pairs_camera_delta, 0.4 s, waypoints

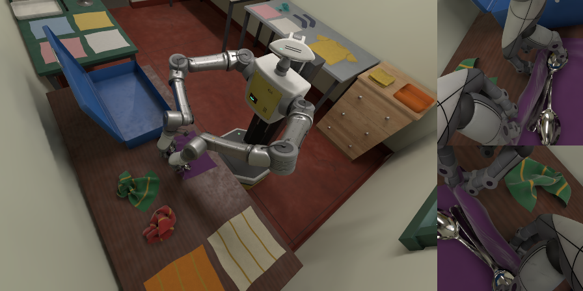R -263 29 1092, 6 31 95, -64 74 -20, 42, tips 14 22 134, 26 79 135, 7 80 135, -11 43 72. L -189 107 1000, 7 55 83, 99 5 -12, 0, tips 18 -45 133, 25 -57 135, 7 -55 134, -11 -47 60. Base. Camera 1776, 14 -53 -84

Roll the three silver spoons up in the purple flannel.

R: position x=-3 y=-9 z=+3 rotation rx=-0.2 ry=+0.1 rz=-0.2 thumb thumb_x=+0 thumb_y=+1 thumb_z=+0 index index_x=+0 index_y=+0 index_z=+0 middle middle_x=+0 middle_y=-1 middle_z=+0 ring ring_x=+0 ring_y=+0 ring_z=+0 | L: position x=+0 y=+0 z=+0 rotation rx=-0.1 ry=-0.1 rz=-0.1 thumb thumb_x=+0 thumb_y=-8 thumb_z=-3 index index_x=-2 index_y=+3 index_z=-1 middle middle_x=-1 middle_y=+4 middle_z=-2 ring ring_x=+0 ring_y=+1 ring_z=+0 | base forward=+0 left=+0 turn_left=+0.0
